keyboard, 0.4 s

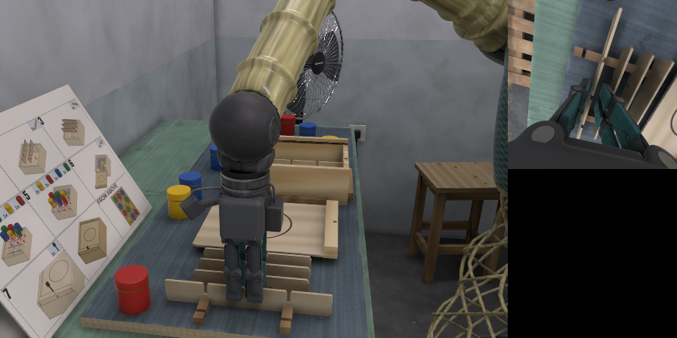R -13 408 569, 0 100 0, 16 0 99, 20. Base. Camera 469, 0 38 92, 100 1 0

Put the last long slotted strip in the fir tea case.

> f7
